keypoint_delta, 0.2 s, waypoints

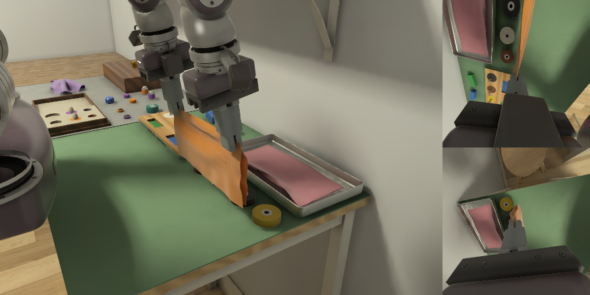R 14 232 518, 16 98 10, -85 19 -49, 2. L -93 236 693, 14 99 9, -85 17 -50, 2. Base. Camera 398, 0 43 90, 100 1 0

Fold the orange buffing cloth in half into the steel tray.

R536505520530487518524496515 L535507519533493519524489514 B500500500
